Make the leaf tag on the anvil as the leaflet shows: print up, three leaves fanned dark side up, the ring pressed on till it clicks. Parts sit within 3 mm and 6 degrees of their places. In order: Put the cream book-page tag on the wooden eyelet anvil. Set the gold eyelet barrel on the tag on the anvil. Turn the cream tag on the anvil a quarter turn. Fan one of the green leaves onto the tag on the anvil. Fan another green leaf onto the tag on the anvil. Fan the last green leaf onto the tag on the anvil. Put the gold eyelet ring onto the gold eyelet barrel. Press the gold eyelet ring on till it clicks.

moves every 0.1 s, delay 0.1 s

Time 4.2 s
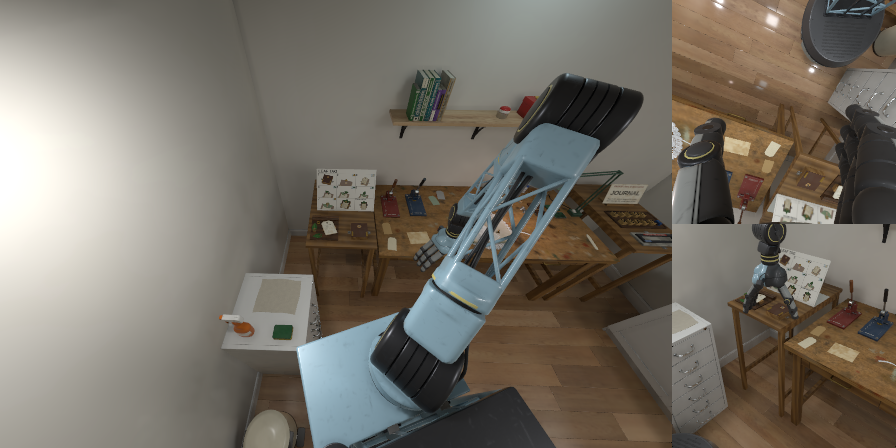C549 R614720390500600500405500469152t500408676i530590678m500590678r470590678e598544346

hold
B501500495
B504500483
B507500466
R502500500 B510500450
B513499438
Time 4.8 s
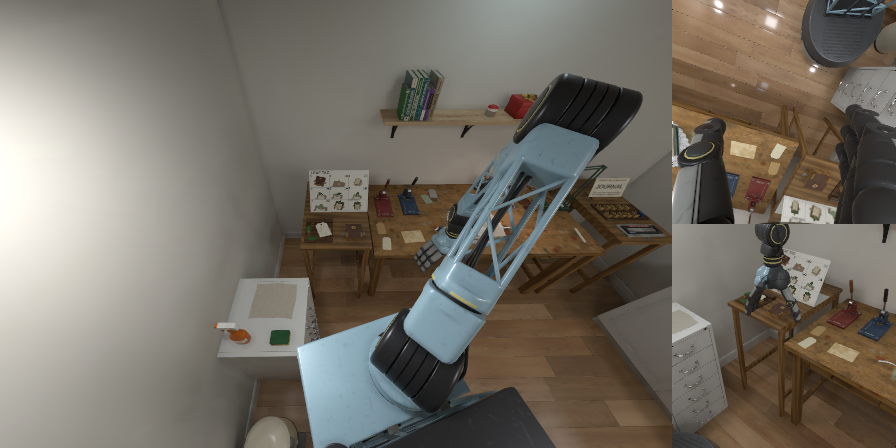C549 R614720390500600500405500469152t500408676i530590678m500590678r470590678e598544346

B515499432
R500500499 B514499433
B513499439
R500500499 B511499448
B508500463
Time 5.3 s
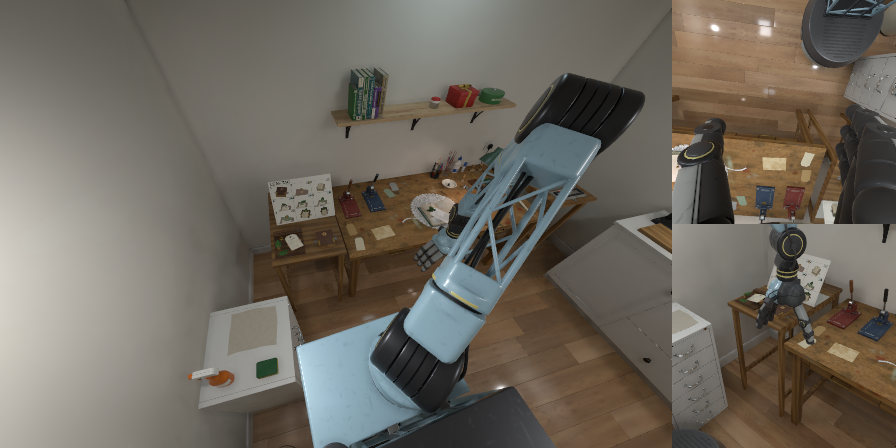C549 R614720390499600500405499469152t500408676i530590678m500590678r470590678e598544346

R499500501 B504500481
R498499500
R498499500 B501500500
B502500500
B503500500
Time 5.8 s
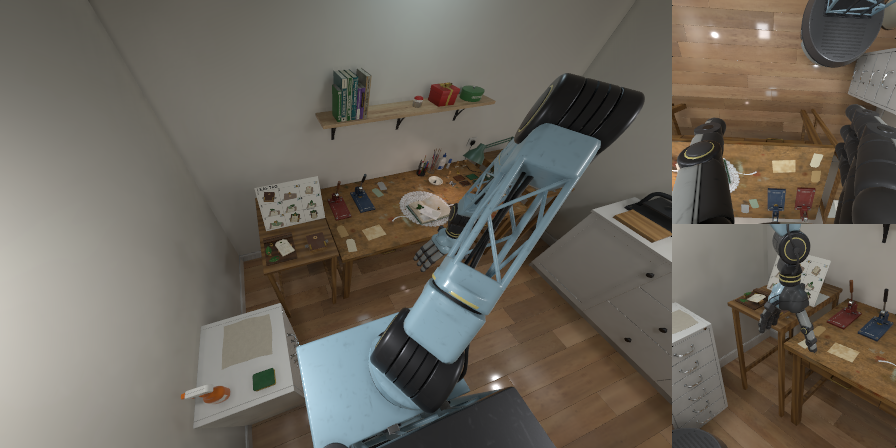C549 R614720390499600500405500469152t500408676i530590678m500590678r470590678e598544346

B504500500
B505500501
B506500500
B507500500
B508500500
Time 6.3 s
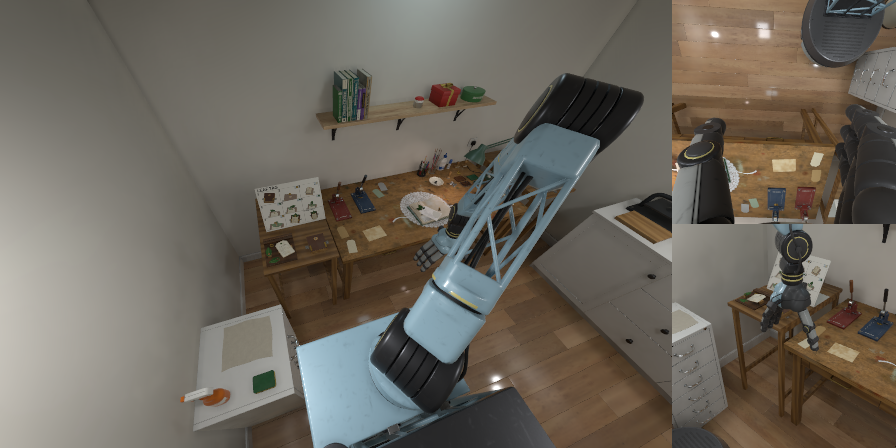C549 R614720390500600500405500469152t500408676i530590678m500590678r470590678e598544346

B509500500
B510500500
B510500500
B511500500
B511500500
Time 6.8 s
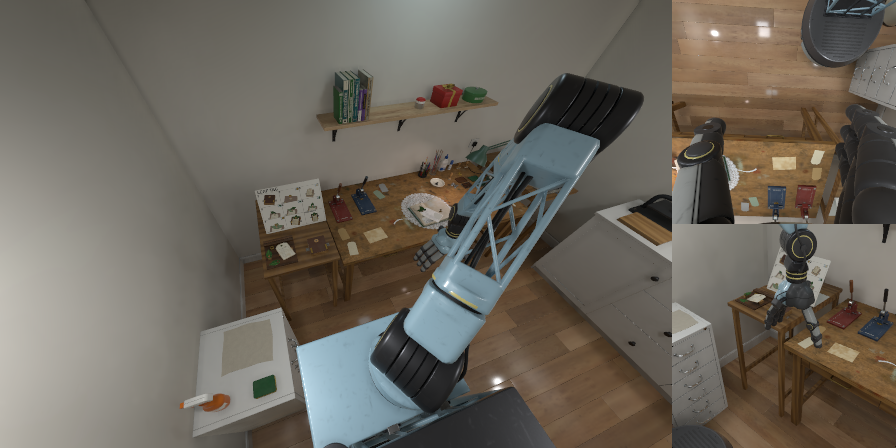C549 R614720390500600500405500469152t500408676i530590678m500590678r470590678e598544346

B511500500
B511500501
B512500500
B512500500
B512500500
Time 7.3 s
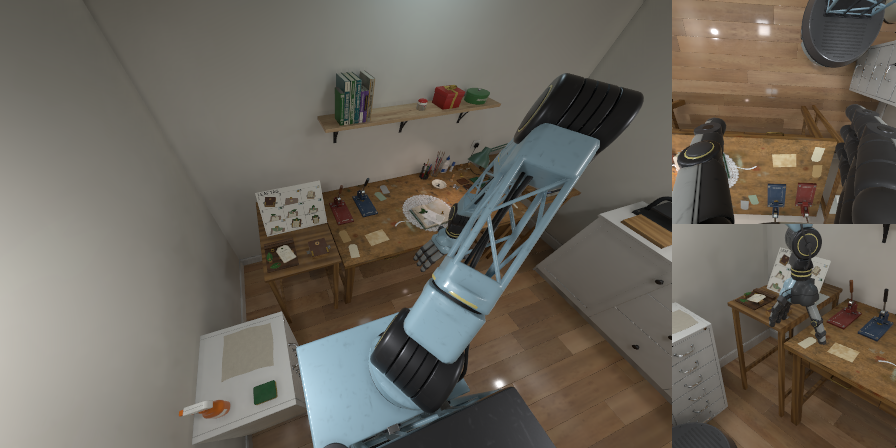C549 R614720390500600500405500469152t500408676i530590678m500590678r470590678e598544346

B511500500
B511500500
B510500500
B510500500
B510500500
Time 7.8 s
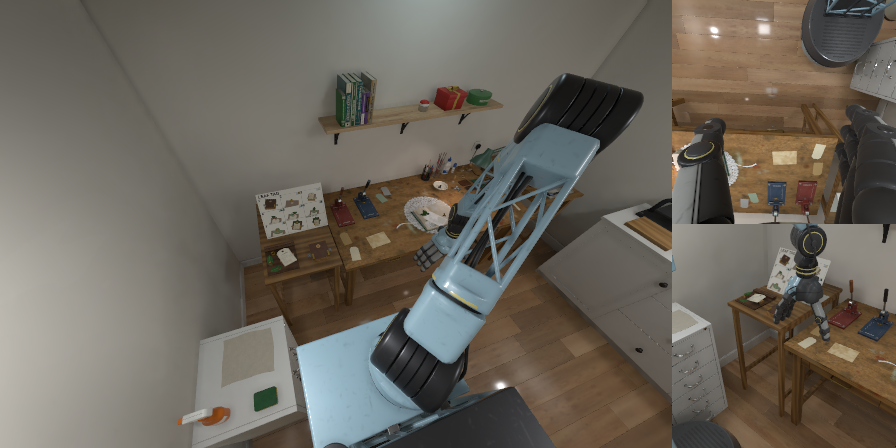C549 R614720390500600500405500469152t500408676i530590678m500590678r470590678e598544346

B510500500
B509500500
B507500500
B506500500
B506500500
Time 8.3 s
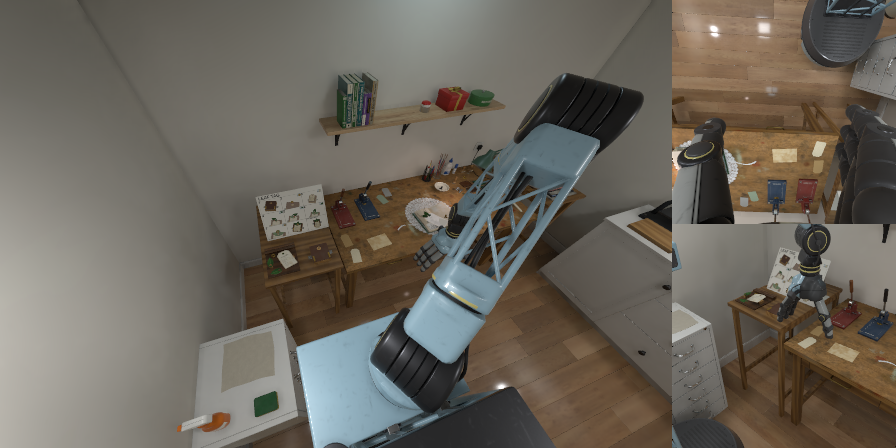C549 R614720390500600500405500469152t500408676i530590678m500590678r470590678e598544346

B505500500
B504500500
hold
B502500500
hold
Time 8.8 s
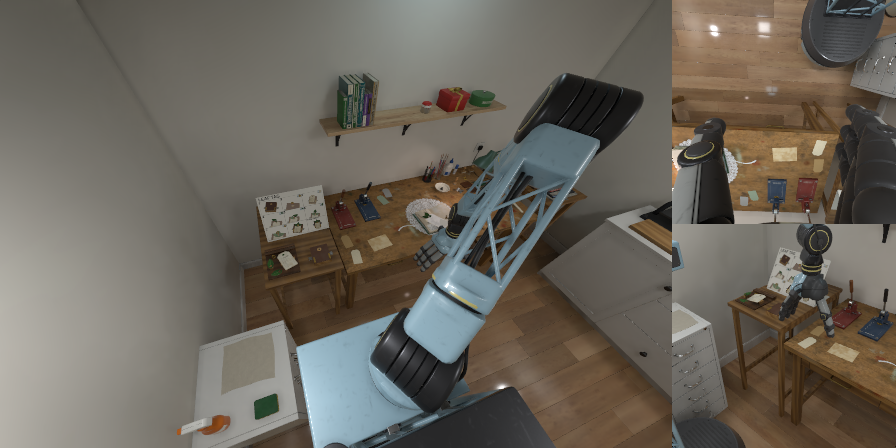C549 R614720390500600500405500469152t500408676i530590678m500590678r470590678e598544346

hold
hold
hold
hold
hold
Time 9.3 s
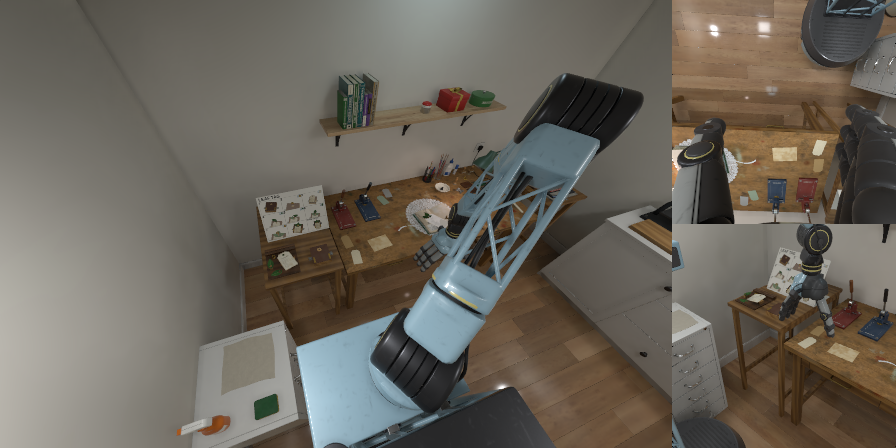C549 R614720390500600500405500469152t500408676i530590678m500590678r470590678e598544346

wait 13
Ri500501500r500501500
Ri500508497r500508497
Ri500517491r500517491
Ri500528483r500528483
Ri500523485r500523485
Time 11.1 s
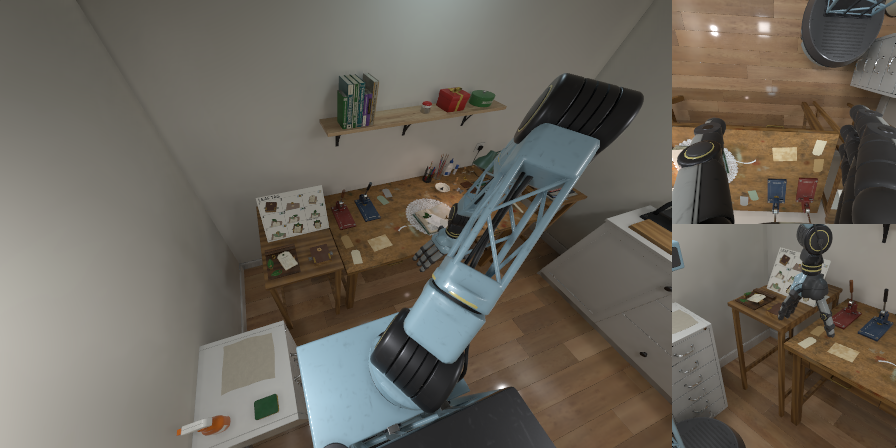C549 R614720390500600500405500469152t500408676i530602673m500590678r470602673e598544346

Ri500517488r500517488
Ri500508493r500508493
hold
Ri500502498r500502498
R496501500t500503500m500498500
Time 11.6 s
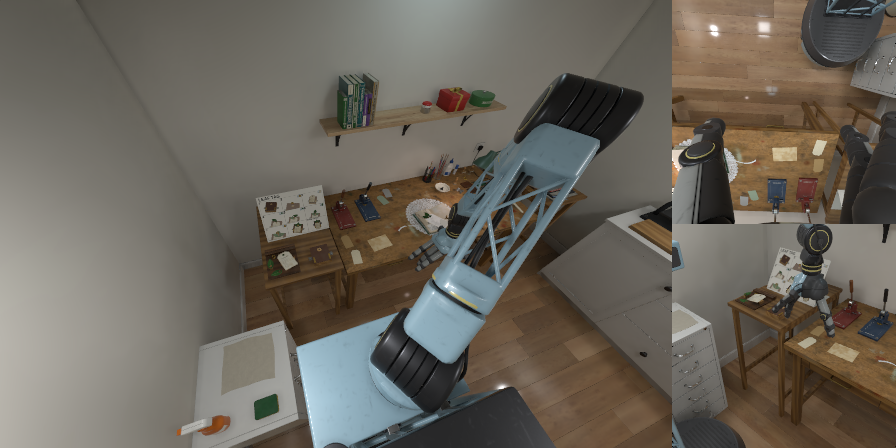C549 R614720390500600500405500469152t500407676i530624658m500590678r470624658e598544346

R483503502t500506500m500494500
R467505504t500509500m500491500
R452507507t500510500m500490500
R444509507t500510499m500490499
R442510507t500509499m500490499
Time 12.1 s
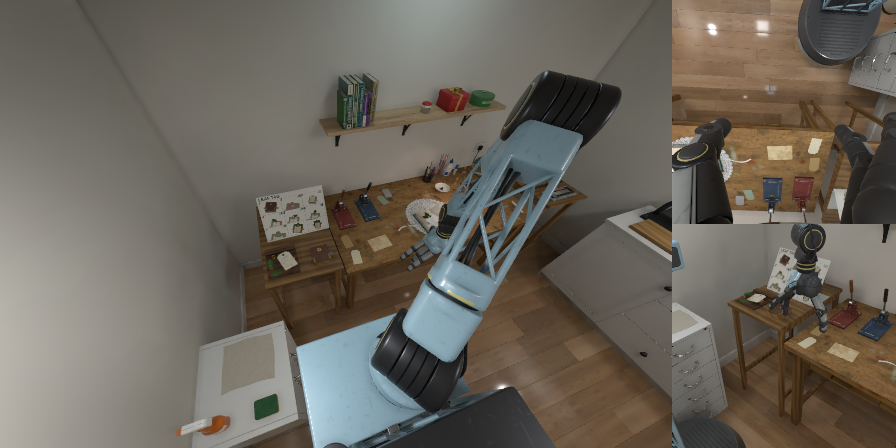C549 R603722392499600500405499469140t500417676i530624657m500580679r470624657e591544351

R442510507t500507500m500490500
R442509507t500506500m500490500
R442509507t500506500m500489500
R442509507t500507500m500489500
R442510507t500508500m500495500
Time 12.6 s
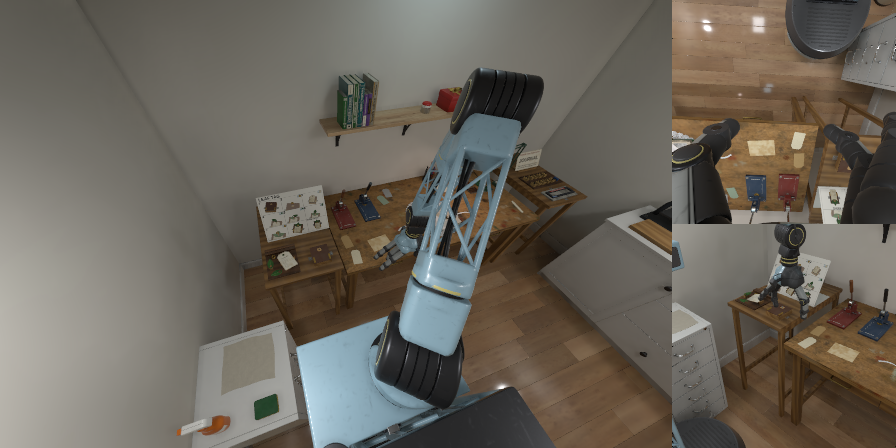C549 R571727395500600500405500469110t500429676i530624657m500562678r470624657e566546365

R442510507t500508500m500495500
R442510507t500509500
R442509507t500504500m500498500
R442509507t500510500i500497503m500479498r500497503
R442509507t500499499i500501500m500499500r500501500
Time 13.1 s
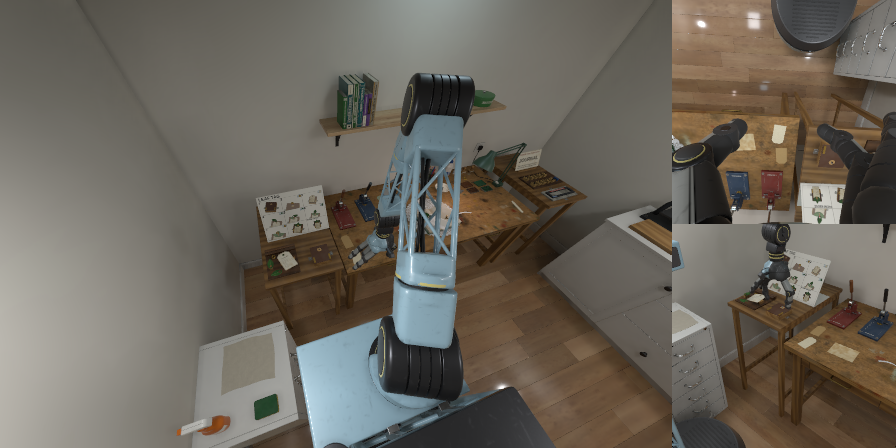C549 R542732398500600500405500469094t500438676i530624657m500556678r470624657e542550372

R442510507t500501499e450510507
R442510508t500502500i500501499m500507501r500501499
R442510507t500503500m500504500
R442509507t500502500
R442509507i500502498r500502498
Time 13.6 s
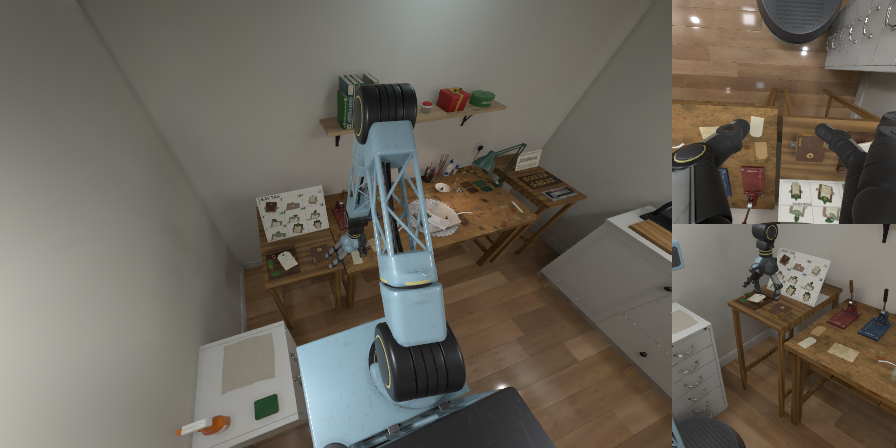C549 R513737402500600499405500470089t500442676i530623659m500554678r470623659e518556374

R442509507
R442510507501499500500
R442509507
R443509507
R443509507
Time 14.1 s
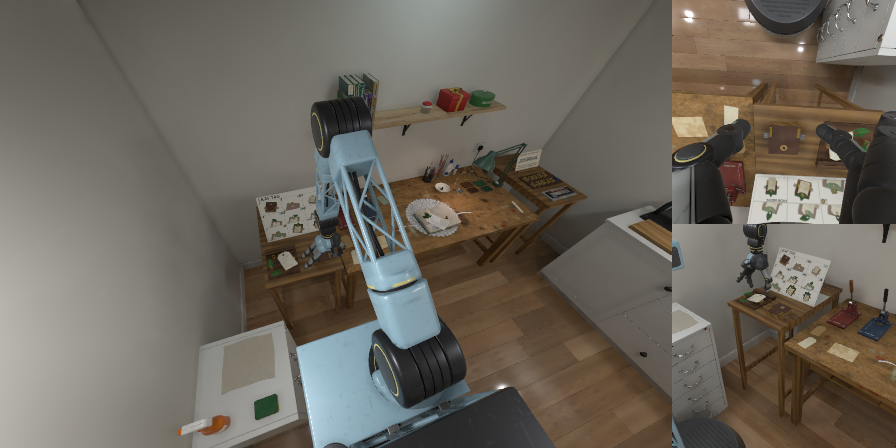C549 R483742405500600500405500469089t500442676i530623659m500555678r470623659e496563372

R443510507e461517492
R442510507e462518491
R442509506e463519490
R442509507e465520490
R443509507e466521490
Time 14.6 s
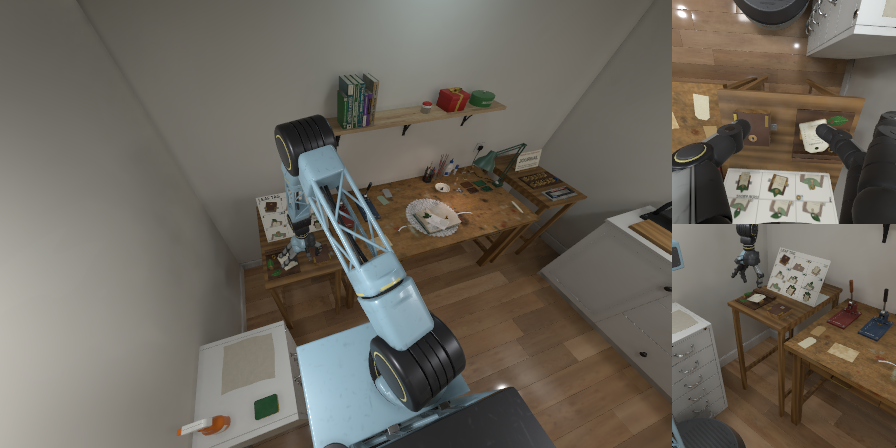C549 R455747408501600500405500469089t500442676i530623659m500555678r470623659e477573367

R443509507e468523490
R445509506e470523490
R450509505e474523491
R457507505e479520493
R469505504e485515495
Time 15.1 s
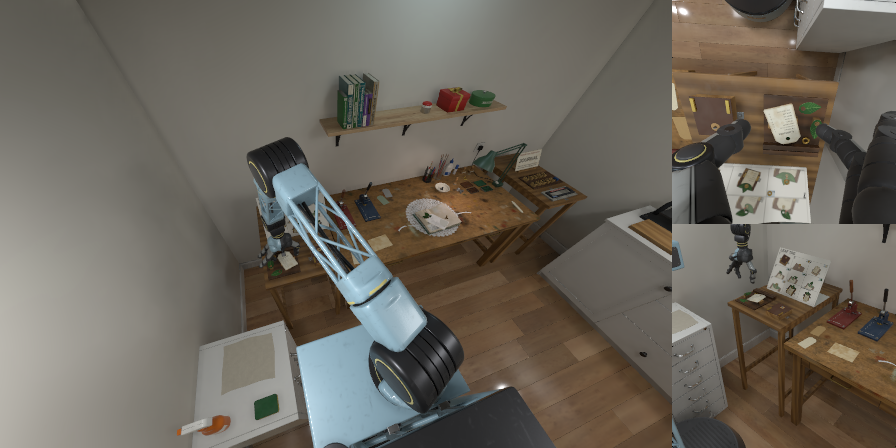C549 R427751411501600500405501469089t500442676i530623659m500555678r470623659e462584363

R480502503e491509497
R491501502e497504499
Re500501500
hold
hold
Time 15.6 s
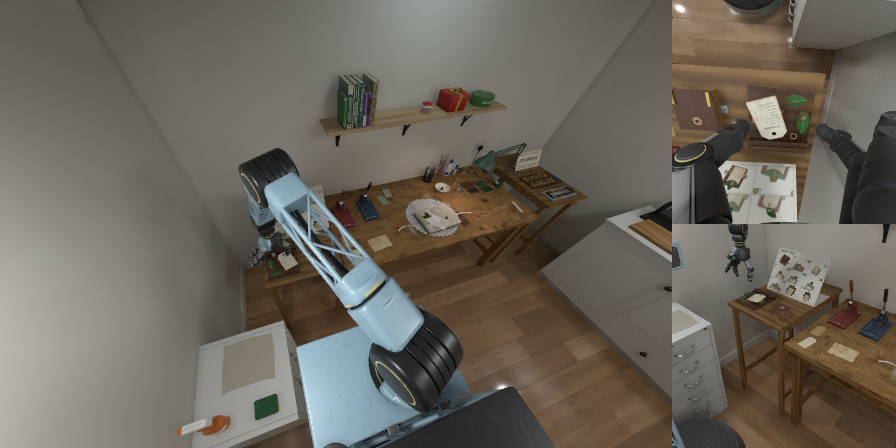C549 R420753412500600500405500469089t500442676i530623659m500555678r470623659e460587362

hold
Rt500499500m500501500
Rt500493502m500508502
Rt500484504m500520503
Rt500475502m500529501
Rt500472498m500526498
Rt500480497
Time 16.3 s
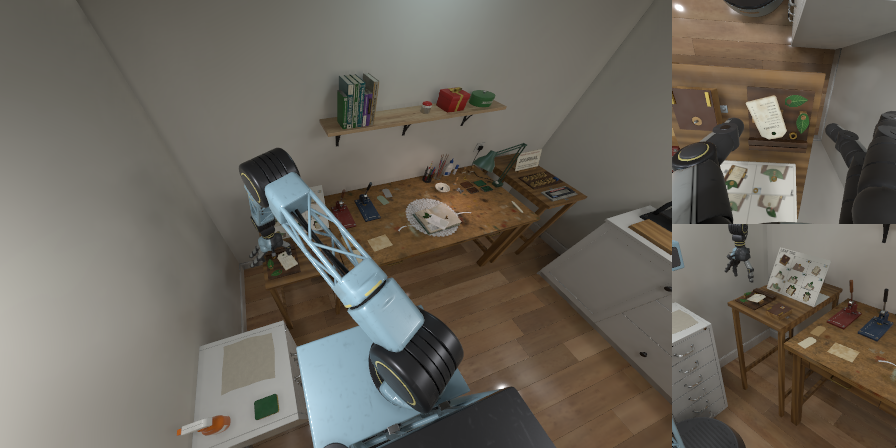C549 R420753412500600500405500469134t500423679i530623659m500580680r470623659e460587362

Rt500488497
Rt500495499
hold
R500501500t500502500i500502498m500498500r500502498
R500502502499499500500t500506500m500494500
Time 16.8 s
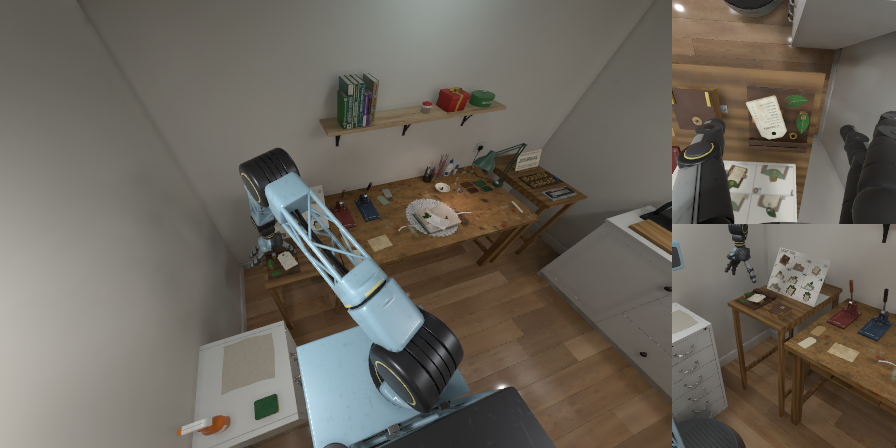C549 R420753412500600500405500469152t500407676i530623659m500590678r470623659e460587362

R500505505499498500500t500509500m500491500
R500507508499498500500t500510499m500490499
R500509510499497500500t500510499m500490499
R500509512499497500500t500509499m500490499
R500511513498496501500t500507500m500490500
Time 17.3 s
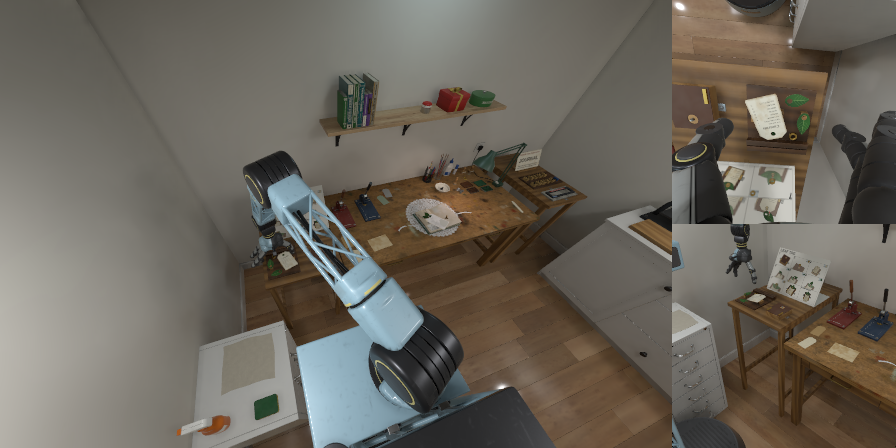C549 R420756416500600498406500465131t500421676i530622660m500575678r470622660e461592366

R499514514498496501500t500506500m500490500
R499515516498495500500t500507500m500489501
R499516517498495500500t500507499m500489500
R499516518498495500500t500508500m500489500
R500516518498495500500t500508500m500489500
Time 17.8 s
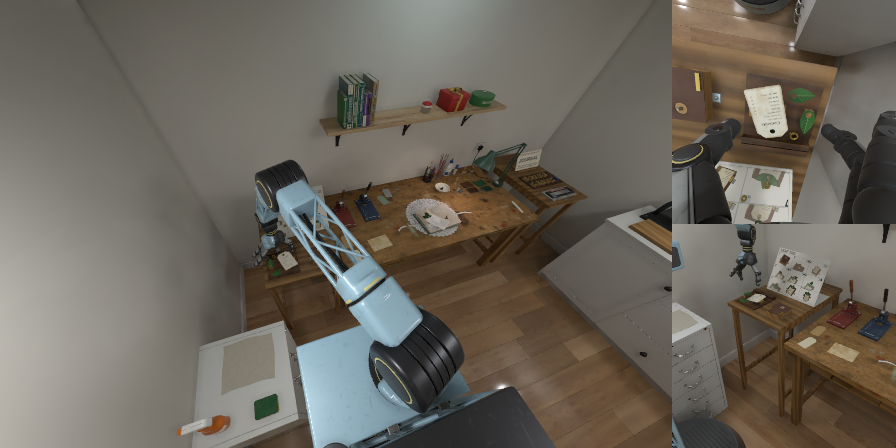C549 R419763423501600495409498458104t500431676i530622660m500559678r470622660e465604372

R499516517498494500500t500509500m500489500
R498515517498495500500t500509500m500495500
R499515517498495500500t500509500m500495500
R499515516498495500500t500509500m500496500
R499515515498496500500t500509500
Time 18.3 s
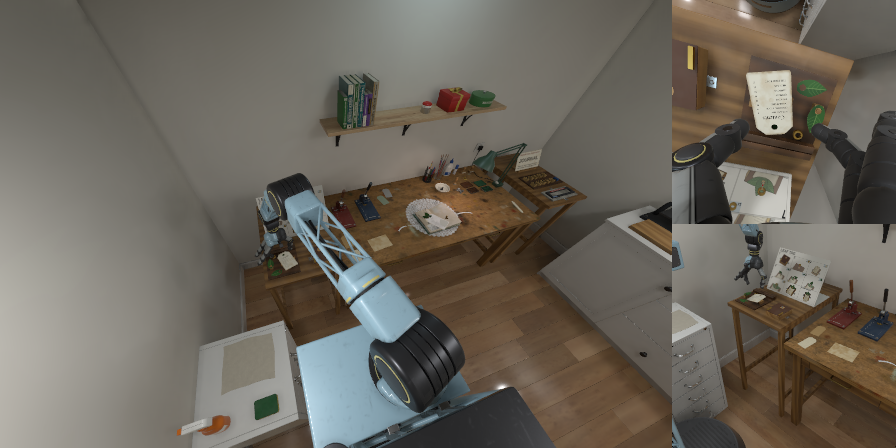C549 R419771432502600490414497450082t500443676i530622660m500548678r470622660e467619377

R498513513498496500500t500509500
R499512512499496500500t500506500i500502498m500489499r500502498
R500511510499497500500t500500499i500503497m500499500r500503497
R500510508499497500500t500502500
R499509506t500502500i500505496r500505496
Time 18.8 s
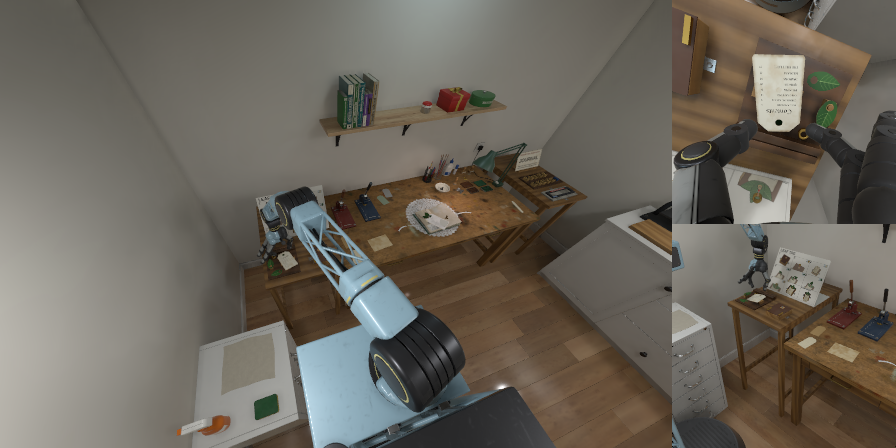C549 R418777437503599488417496445065t500451676i530621660m500540678r470621660e469630378

R499508504500498500500
R500506502i500503497r500503497
R500505501500499500500m500501500
hold
hold
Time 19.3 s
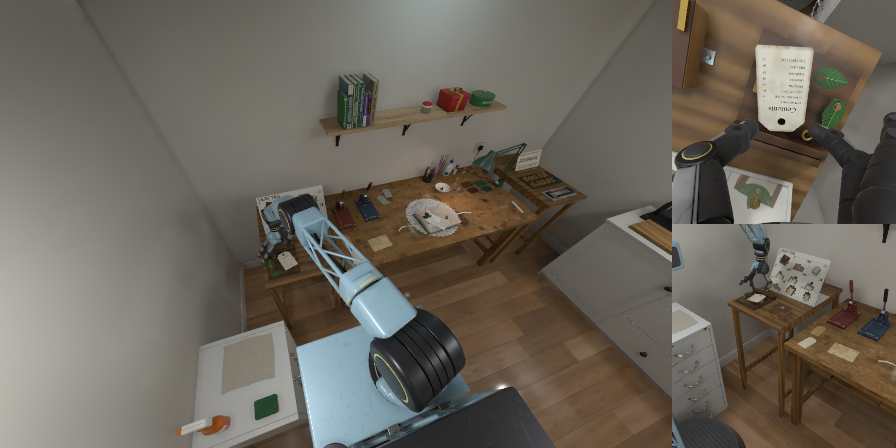C549 R418781440504599487419495442068t500453676i530625657m500544678r470625657e469637378

hold
hold
hold
R500506500
R500512499
R500516498
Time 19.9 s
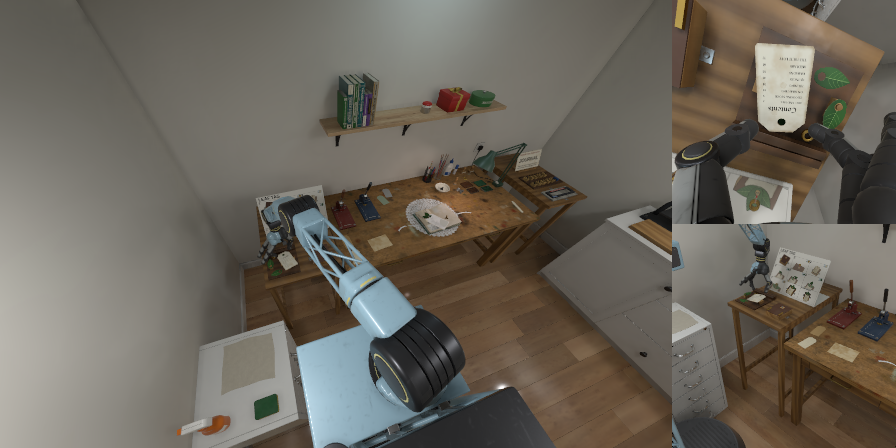C549 R418783439504599487419495442068t500453676i530625657m500544678r470625657e469640378

R500515498
R501512498500501500500
R501510498
hold
hold
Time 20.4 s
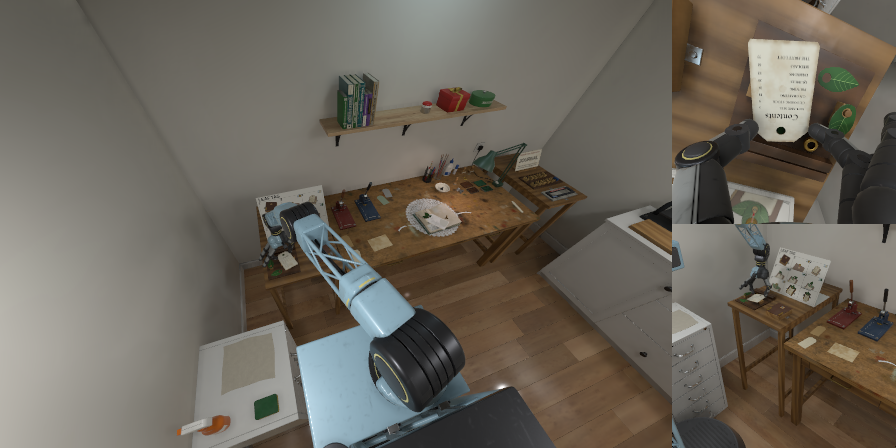C549 R418789438504599487418495443068t500453676i530625657m500544678r470625657e469645377

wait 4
Rt500502500m500498500
Rt500505500m500495500
hold
Rt500505500m500495500
Rt500505500m500495500
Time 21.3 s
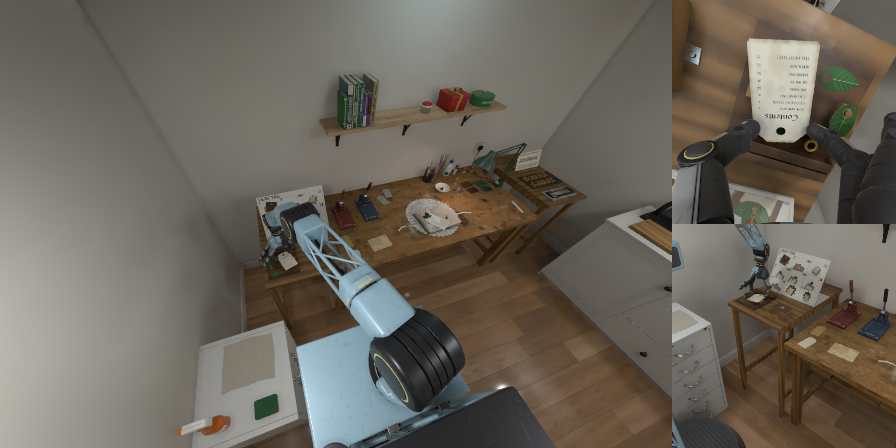C549 R418788439504599487418495443060t500457676i530625657m500540678r470625657e469645378

Rt500505500m500495500
Rt500505500m500495500
Rt500501500m500498500
Rt500504499i500496504m500493499r500496503
Rt500505499i500493506m500491498r500493506
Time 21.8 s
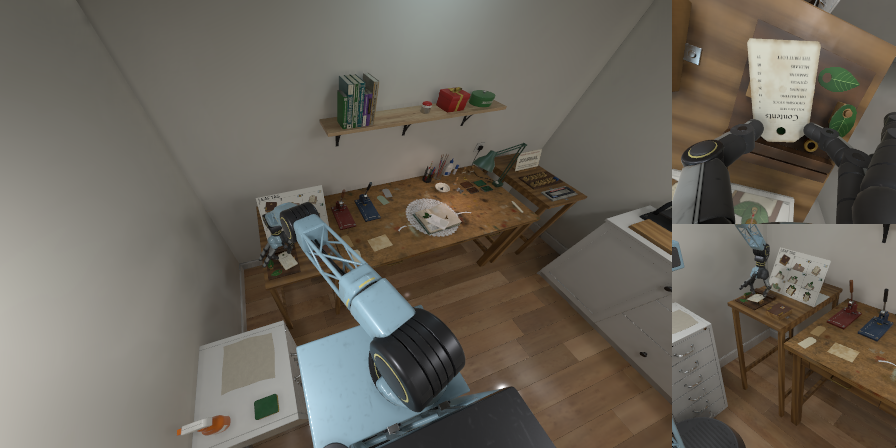C549 R418788439503599487418495443055t500460676i530625657m500538679r470625657e469645378

Ri500493506r500493506
R500497500i500492506r500492506
R500493500i500492506r500492506
R500489500i500492506r500492506
R501488500i500492505r500492505
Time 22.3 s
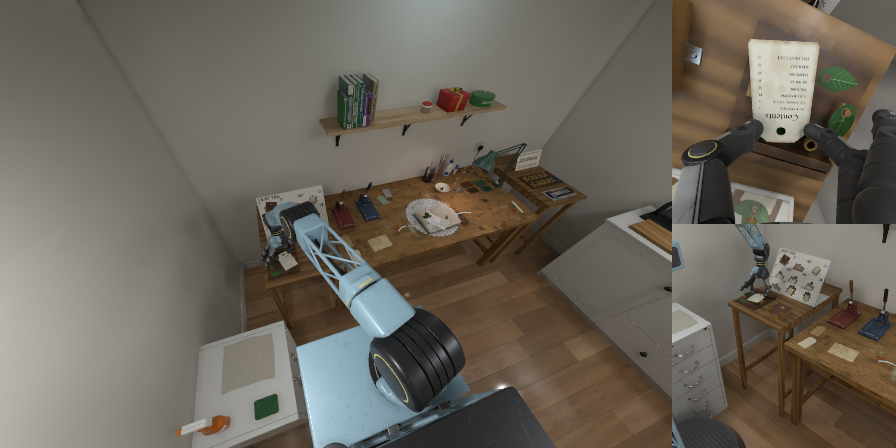C549 R418787439503599487418495443054t500460676i530614666m500537678r470613666e469642378

R500486500i500493504r500492505
R500486500i500495503r500493504
R500489500i500494503r500493504
hold
Ri500495502
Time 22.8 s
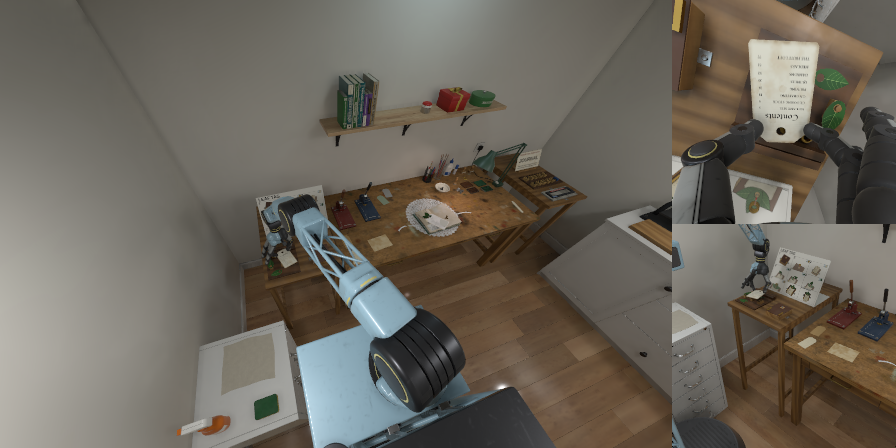C549 R418781439503599487418495443054t500460676i530603672m500537678r470602673e469637379

hold
hold
R503493500500505500500e498489498
R509487500501511500500e498477500
R520485500502519500500
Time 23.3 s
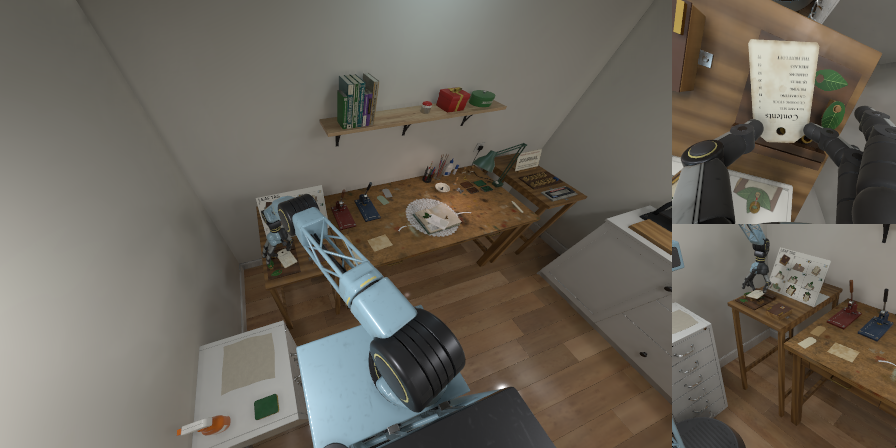C549 R419780438503599487416495446054t500460676i530600673m500537678r470600674e469633378

R532492499501525500500
R541497499501530500500
R545501499502533500500
R547501499502534499500
R548502498502533499500
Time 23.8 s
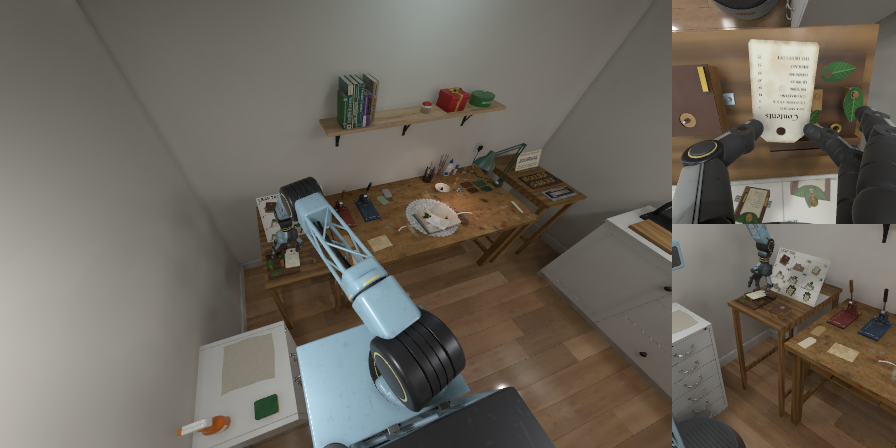C549 R436778438497599490400497492054t500460676i530600673m500537678r470600674e475618382

R547502499501533499500
R547502498501533499500
R547502498501533498500
R547502499502533498500
R546502499501533498500
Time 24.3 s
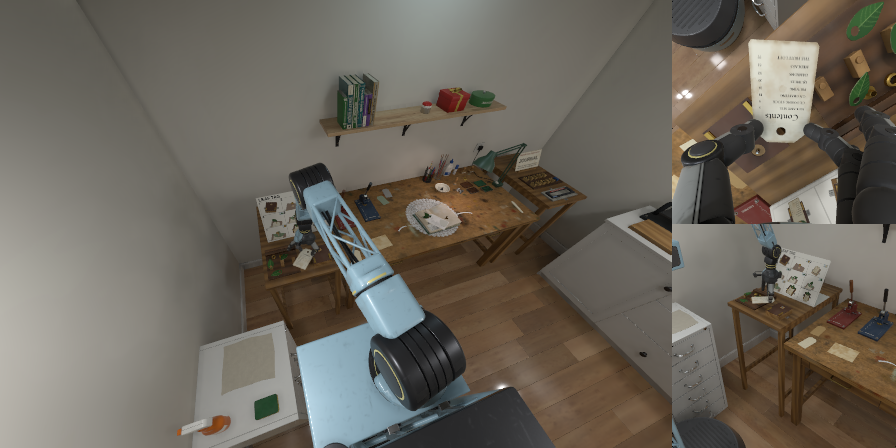C549 R460779438495600495412498548054t500460676i530600673m500537678r470600674e483610385

R547502499501532498500
R545502499501531498500e509494503
R541503498501530498500e506497502
R533506498500526498500
R526509499500521498500
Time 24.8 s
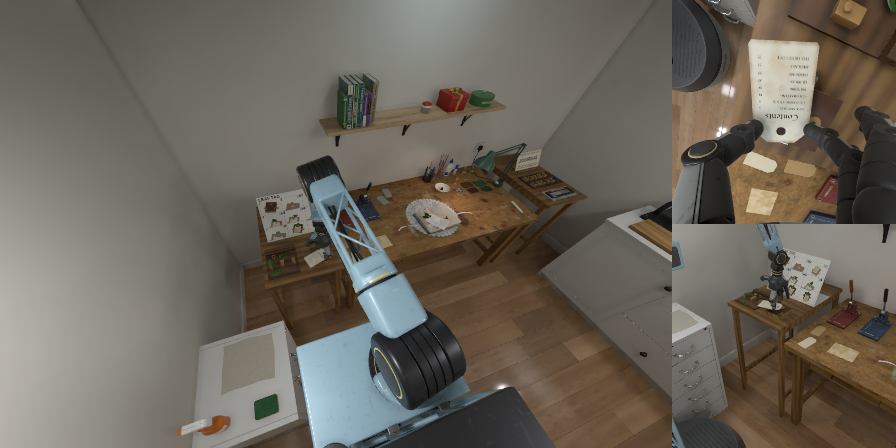C549 R482780437497600499451499587054t500460676i530600673m500537678r470600674e488607387

R515512500500515499500
R507513500500510499500
R502510500500505499500
R500508500
R500505500
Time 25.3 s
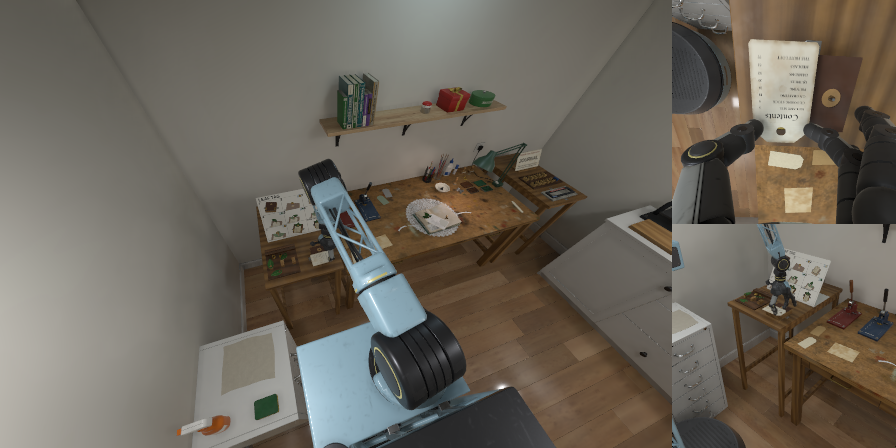C549 R487785437499600499470500595054t500460676i530600673m500537678r470600674e488612388

R500504499500500500500
hold
hold
hold
R500500500
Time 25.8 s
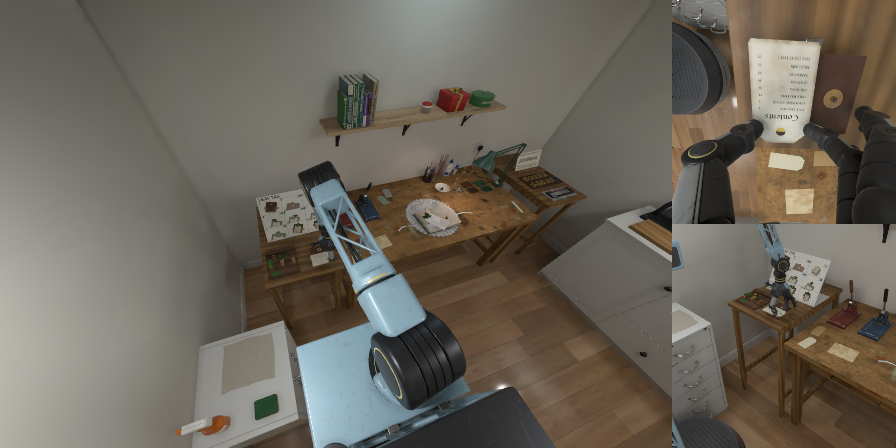C549 R487786437499600500470500596054t500460676i530600673m500537678r470600674e488612388

R500499500t500503499i500507497m500495499r500506497
Rt500500499i500517490m500500499r500516490
Rt500497500i500517489m500504500r500522484
Ri500516489r500518486
Rt500497500i500511491m500504500
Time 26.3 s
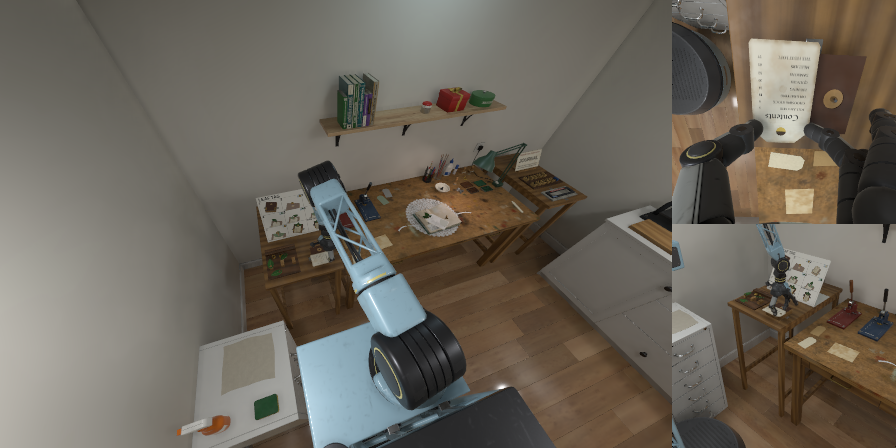C549 R487786437499600500470500595058t500458676i530618663m500539678r470620660e488612388

Rm500502500
Rt500499500
hold
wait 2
R498491499500497500500t500504500m500497500
R493483498500492500500t500505500m500495500
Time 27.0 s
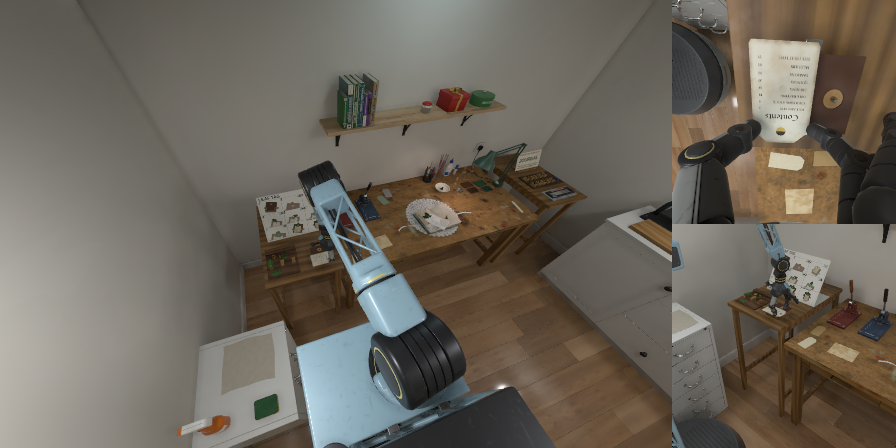C549 R487786437499600499470500595061t500457676i530624657m500541678r470624657e488611388

R480480497500484500500t500505500
R468486494500477500500t500505499i500499501m500493499r500499501
R455490493500472500500t500516496i500496504m500476493r500497503
R449494491500469499500t500503499i500500501m500495499r500500501
R446495490500468499500t500498501i500501499m500506502r500501499e470502484
